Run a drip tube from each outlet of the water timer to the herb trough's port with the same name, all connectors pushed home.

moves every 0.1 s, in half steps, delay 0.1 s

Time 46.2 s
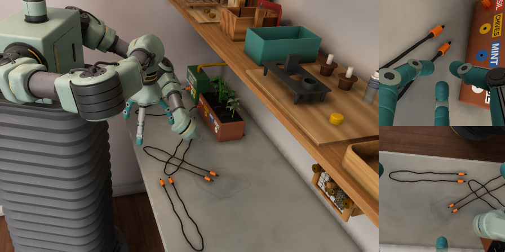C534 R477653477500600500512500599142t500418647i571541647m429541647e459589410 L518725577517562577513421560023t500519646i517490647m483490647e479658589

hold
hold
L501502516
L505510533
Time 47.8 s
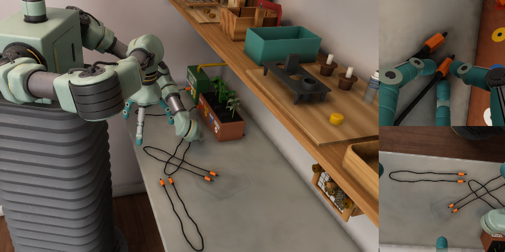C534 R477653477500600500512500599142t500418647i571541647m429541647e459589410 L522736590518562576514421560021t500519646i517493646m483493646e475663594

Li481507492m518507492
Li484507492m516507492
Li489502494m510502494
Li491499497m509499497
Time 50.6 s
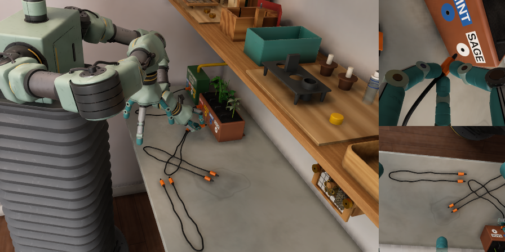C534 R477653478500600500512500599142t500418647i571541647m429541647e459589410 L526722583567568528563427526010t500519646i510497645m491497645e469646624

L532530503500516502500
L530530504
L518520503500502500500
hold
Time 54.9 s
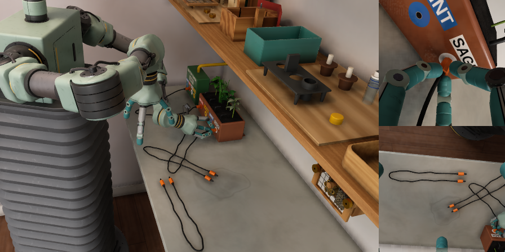C534 R478653478500600500512500599142t500418647i571541647m429541647e459589410 L539728585587541527539409512010t500519646i510498645m490498645e467657618

Li509490502m491490502
Li510490501m490489501
Li504496500m496496500
L496494500i500501500m500501500
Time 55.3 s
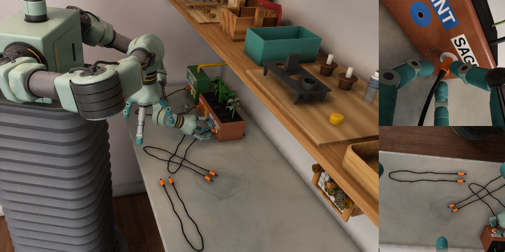C534 R477653478500600500512500599142t500418647i571541647m429541647e459589410 L538728585587541527539409512026t500519646i518488646m482488646e467657618

L490482497
L480466494
L464456493498500504500
L452454492497500510500
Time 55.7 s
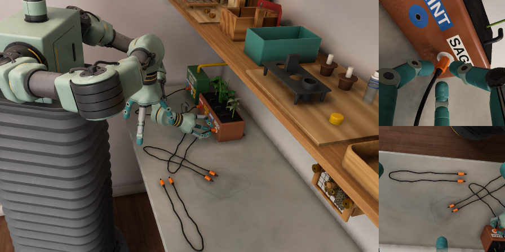C534 R478653477500600500512500599142t500418647i571541647m429541647e459589410 L536725585587541527540409512023t500519646i517490647m483490647e467656620

L454466494492500521500
L466478495489500531500
L476488498487500539500
L480492498489498541500e517446517
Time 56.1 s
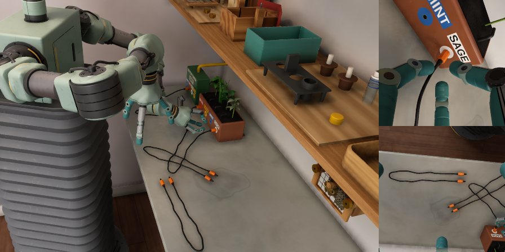C534 R477653478500600500512500599142t500418647i571541647m429541647e459589410 L529720584580554525552416516023t500519646i517490647m483490647e465651626

L480494498487498541500
L480496498487494541500
L478498498487488537500
L478498496487480533500
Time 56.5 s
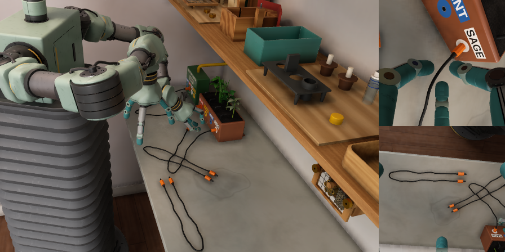C534 R478653478499600500512500599142t500418647i571541647m429541647e459589410 L525721584563575521571433524023t500519646i517490647m483490647e467643629

L478500498492470521500
L478502496495462510500
L478502496500458500500
L478504496504458494500
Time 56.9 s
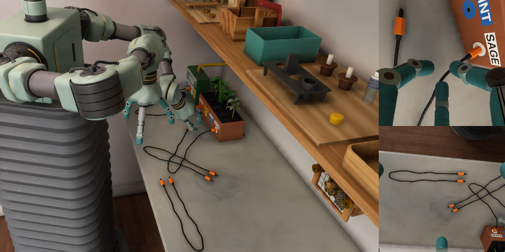C534 R477653478500600500512500599142t500418647i571541647m429541647e459589410 L521721584549583527572444541023t500519646i517490647m483490647e470640627

L478504496509458491500
L476506496511460489500
L476504496511460489500
L476504496513460489500
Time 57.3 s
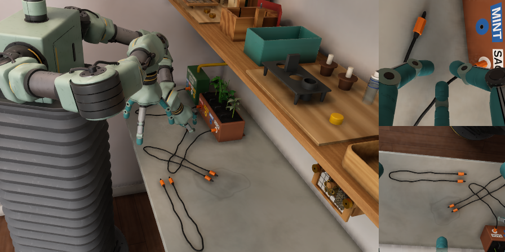C534 R478653477500600500512500599142t500418647i571541647m429541647e459589410 L518723584544579543557438554023t500519646i517490647m483490647e473645620

L478504496513460489500
L480504496515460489500
L478506496515460489500
L478506496517460491500
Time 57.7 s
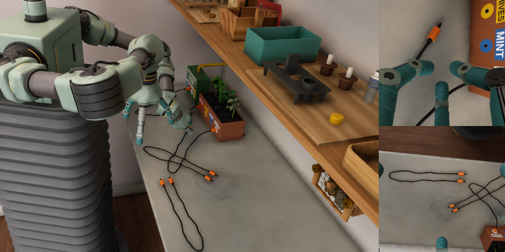C534 R477653477500600500512500599142t500418647i571541647m429541647e459589410 L514724584537572559538430561023t500519646i517490647m483490647e476650611

L478506496517460491500
L480502496517462493500
L486500497512474495500
hold
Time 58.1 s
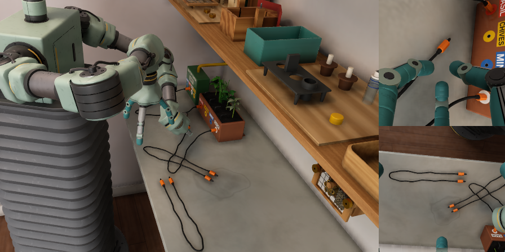C534 R478653477500600500512500599142t500418647i571541647m429541647e459589410 L510725583523563574519422560023t500519646i517490647m483490647e480653598

hold
hold
hold
hold
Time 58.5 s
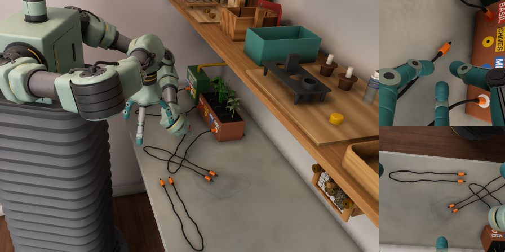C534 R477653477500600500512500599142t500418647i571541647m429541647e459589410 L510725583522562575518421559023t500519646i517490647m483490647e480653598

L498498502
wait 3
L504506524
L510516547
L516532568
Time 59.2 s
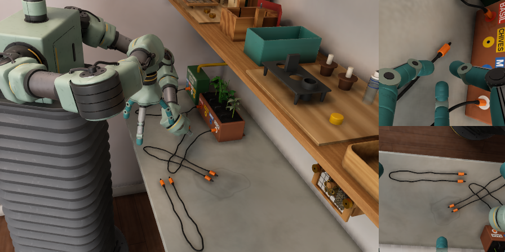C534 R477653477500600500512500599142t500418647i571541647m429541647e459589410 L510726586522562575518422560023t500519646i517490647m483490647e480653598

L516544570498502500500
L514548551
L508542529
L501526508
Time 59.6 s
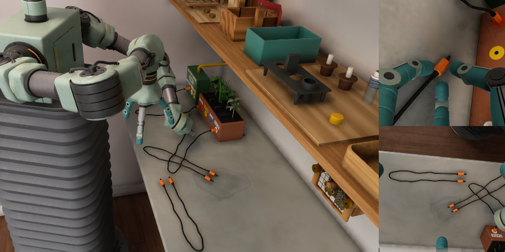C534 R477653478500600500512500599142t500418647i571541647m429541647e459589410 L513734596522563575518422560023t500519646i517490647m483490647e475657605

L498510502
hold
Li500497501m499497501
Li500496501m499496501
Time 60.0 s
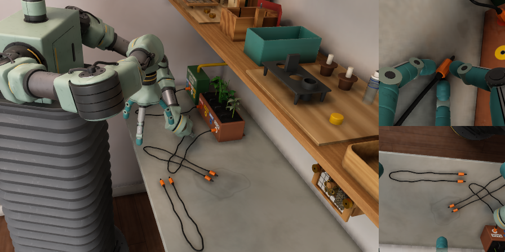C534 R477653477500600500512500599142t500418647i571541647m429541647e459589410 L514736597523563575518422560021t500519646i517493646m484493646e474659604

Li490503500m511504499
Li481508491m519508491
Li483507492m517507492
Li487505493m512505493
Li488501495m511501495
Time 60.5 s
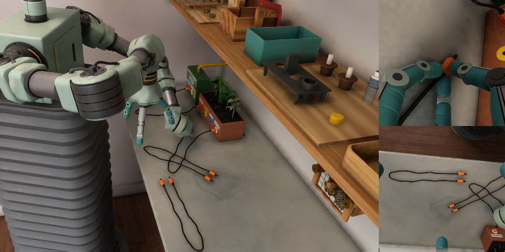C534 R478653477499600500512500599142t500418647i571541647m429541647e459589410 L514737597523563575518422560010t500519646i510499644m491498644e474659605

hold
hold
hold
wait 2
L483492509500502500500
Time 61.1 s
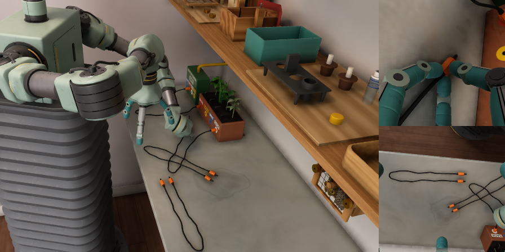C534 R478653477500600500512500599142t500418647i571541647m429541647e459589410 L514737597523563575518422560010t500519646i510498645m491498644e474659605

L464482519500506500500
L447466538500516500500
L440448551498528500500
L448432566496536502500
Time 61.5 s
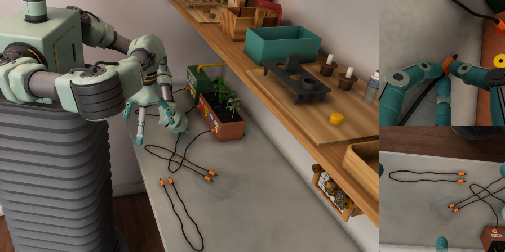C534 R478653477500600500512500599142t500418647i571541647m429541647e459589410 L507732602529563572524422559010t500519646i510498645m491498644e470655615

L461426577496540502500e452428618
L474438590498542502500
L481458603498542502500
L485476613498542502500
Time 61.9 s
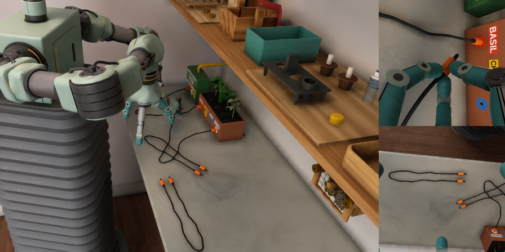C534 R477653478500600500512500599142t500418647i571541647m429541647e459589410 L502722615544565562537424553010t500519646i510498645m491498644e463646632

L486486617498542502500
L488490617498544502500
L488492617498544502500
L490492618498544504500
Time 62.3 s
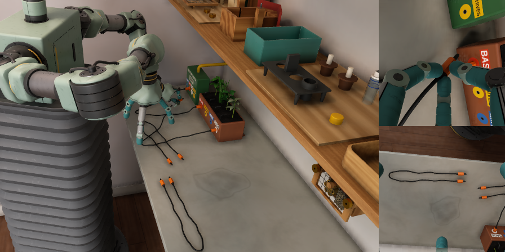C534 R477653478500600500512500599142t500418647i571541647m429541647e459589410 L500720636557566549550425543010t500519646i510498645m491498644e445633650

L490494616498544504500
L494496616498544504500
L499502612498542502500
L510518595498534502500
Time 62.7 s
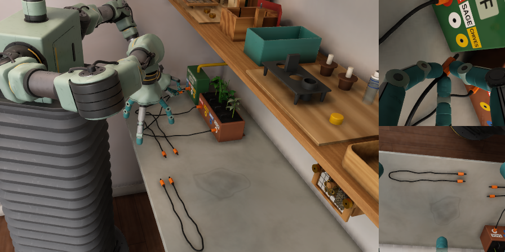C534 R477653478500600500512500599142t500418647i571541647m429541647e459589410 L500720660567568529562427527010t500519646i510498645m491498644e424621660

L522534572498524502500
L529540543498514502500
L528534520e544524484
L518520505
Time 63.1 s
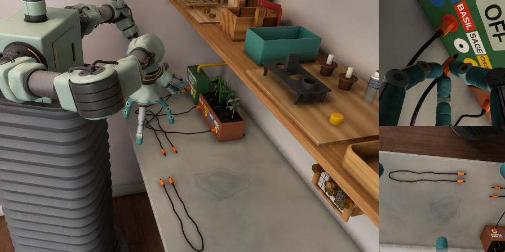C534 R478653478499600500512500599142t500418647i571541647m429541647e459589410 L504727670569569521566428521010t500519646i510498645m491498644e428624659

L508506501
hold
hold
hold
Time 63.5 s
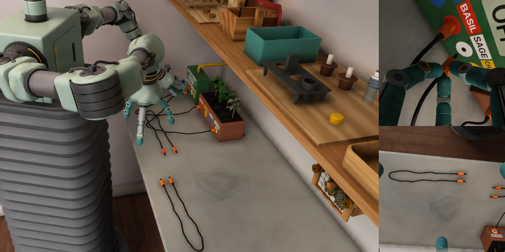C534 R478653478500600500512500599142t500418647i571541647m429541647e459589410 L505728670569569521566428521010t500519646i510498645m491498644e430625658

hold
L500496498
L504496498
L510494499
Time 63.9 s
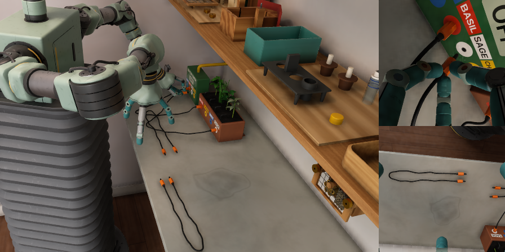C534 R478653478500600500512500599142t500418647i571541647m429541647e459589410 L506728670569569521566428521010t500519646i510498645m491498644e430625658

L514494501
L514494501
L514496501
L512496501
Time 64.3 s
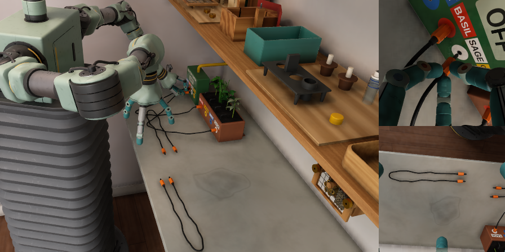C534 R478653478500600500512500599142t500418647i571541647m429541647e459589410 L508728670569569521566428521010t500519646i510498645m491498644e431626658

L508496501
hold
hold
hold
hold
